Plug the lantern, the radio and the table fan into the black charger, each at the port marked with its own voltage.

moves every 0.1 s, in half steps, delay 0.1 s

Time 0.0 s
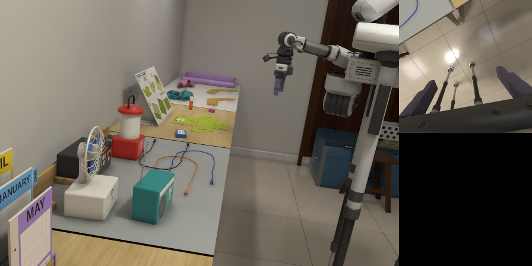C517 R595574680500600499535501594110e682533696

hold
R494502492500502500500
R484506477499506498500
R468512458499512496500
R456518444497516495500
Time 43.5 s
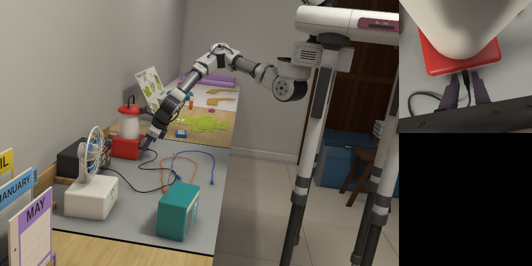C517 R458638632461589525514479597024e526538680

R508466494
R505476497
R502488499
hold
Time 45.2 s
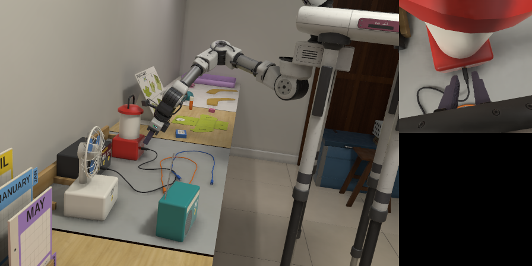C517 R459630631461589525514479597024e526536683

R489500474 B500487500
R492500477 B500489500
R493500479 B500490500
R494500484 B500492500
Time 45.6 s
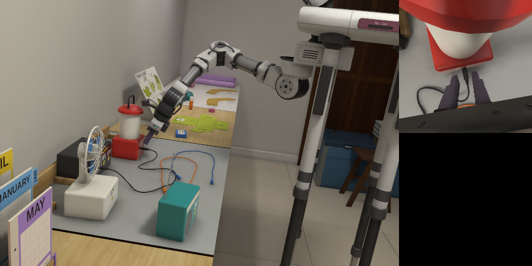C517 R459631631461589525514479597024e524537684

R496500493 B500495500
hold
R499500498
hold
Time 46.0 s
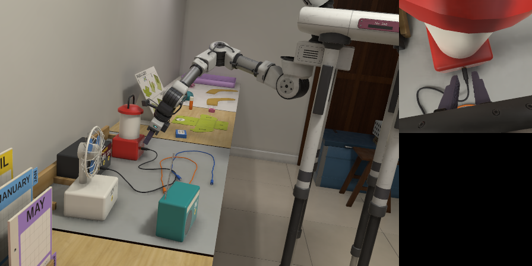C517 R459631631461589525514479597024e524538685

hold
hold
R508500494498494499500
R518502486499488498500
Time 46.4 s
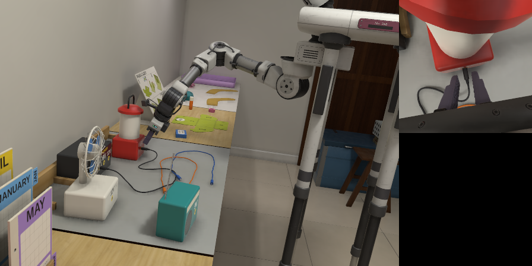C517 R460631630461589524513479597024e524537685

R529504477499480498500
R537504471497474495500
R545504467495468495500
R550506464495466495500
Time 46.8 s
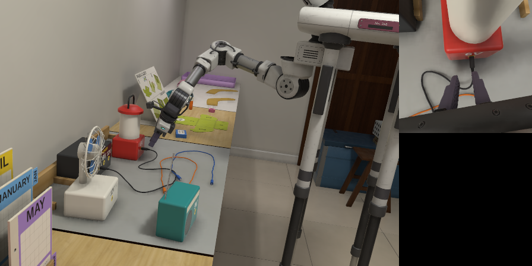C517 R466631625460590517498481598024e525537687

R553506461496464493500
R553506461498464493500
R552506463498464493500
R554506463498464491500
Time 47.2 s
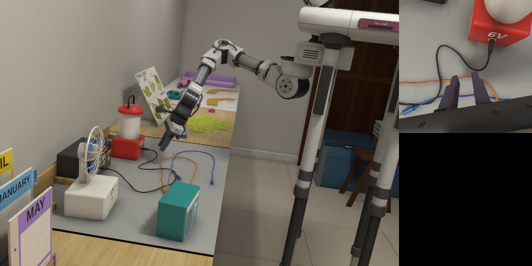C517 R477632617461592504471484594024e528535689

R554506463498464491500
R554506463498464493500
R554506463498464491500
R552504463500464492500
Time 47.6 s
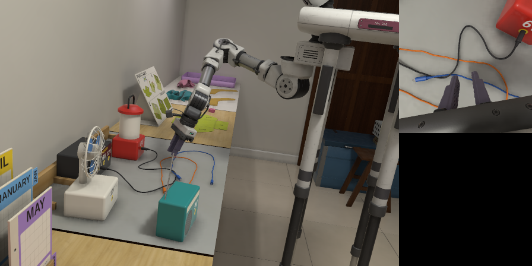C517 R489633610467594493447488584024e529534690

R552504463500464492500
R554506463500464492500
R554506463500464492500
R556506464502464492500
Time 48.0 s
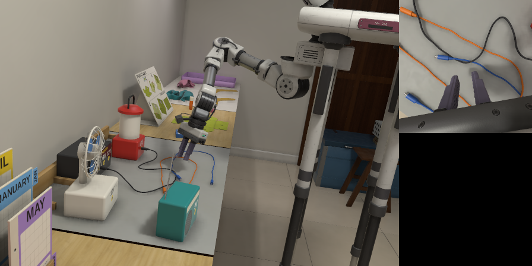C517 R500634602475596485426491566024e528533688

R553504465502464492500
R553504465502464492500
R553506465502466492500
R555506466504466493500
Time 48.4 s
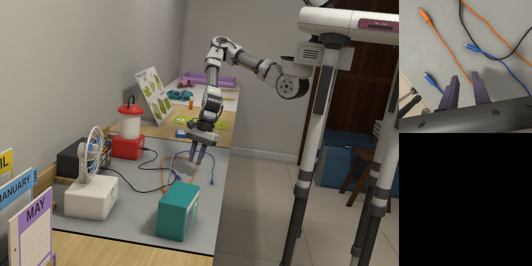C517 R511635595485597481411495544024e525532684

R555506466504464493500
R553508467504464493500
R548508470504468495500
R542508475504472495500
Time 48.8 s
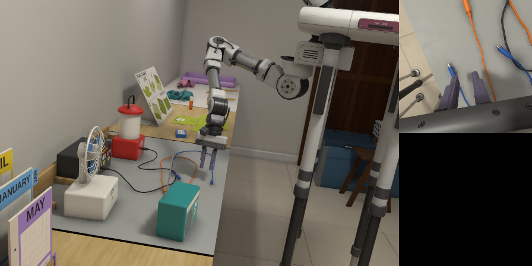C517 R523636588494598481402498520024e521532677

R532506482503478497500
R520504487502486499500
R510502493502492499500
hold
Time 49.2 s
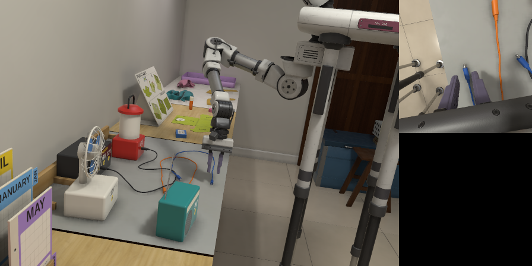C517 R529637584499598483400500506024e518533671

R500500500
hold
R499502502
R499512504
R498526506
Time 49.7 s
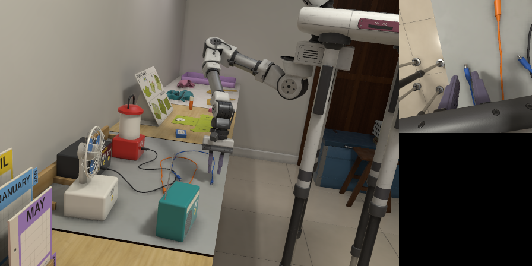C517 R529638584499599483400500505024e518533671

R498540506
R498546506500502500500
R498538501
R499524498
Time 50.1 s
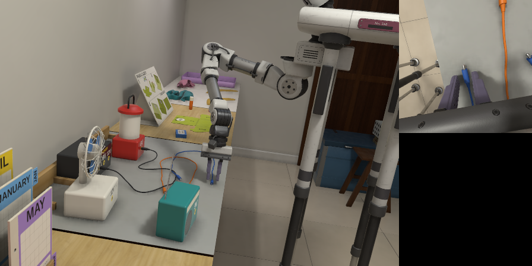C517 R529646585499599483400500506024e516539670

R499514496
R499510496
R499508498500500500476
hold
